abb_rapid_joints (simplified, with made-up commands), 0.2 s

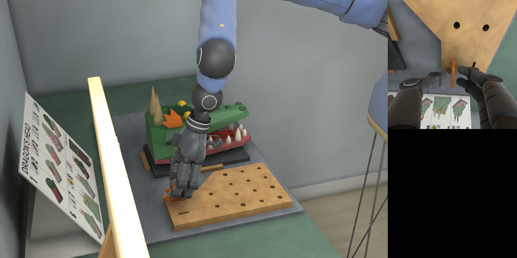R joints 110 12 -113 102 -64 -5 81, 804 91 74, 33 5 -94, -15 99 0, 20, tips 0 -22 176, 15 21 178, -15 20 178. Torso joints 636. Base. Camera 870 1090 809, -10 -87 -49, -99 13 -3
MoveAbsJ [109.8,11.9,-113.4,101.8,-64.3,-4.6,80.7], v10, fine, tool0;
g_MoveTo 20.0;
Set_thumb [0.0,-22.1,176.1];
Set_index [15.2,20.6,178.2];
Set_middle [-15.2,20.2,177.9];
Set_torso [635.6];
Set_base [0.0,0.0,0.0];

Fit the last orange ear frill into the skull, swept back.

MoveAbsJ [109.0,11.9,-113.6,101.8,-64.0,-5.5,80.7], v50, fine, tool0;
g_MoveTo 20.1;
Set_thumb [0.0,-22.2,176.1];
Set_index [15.2,20.7,178.5];
Set_middle [-15.2,20.8,178.1];
